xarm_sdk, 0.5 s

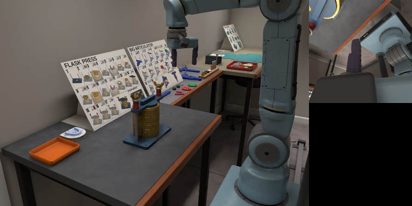R 408 -52 287, 0 0 -100, -58 -82 0, 72. Camera 4 786 483, 47 -81 -35, -86 -51 0
arm.set_servo_cartesian([407.9, -52.4, 286.6, 179.9, -0.2, -35.3])
arm.set_gripper_position(845)

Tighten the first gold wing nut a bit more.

finish()
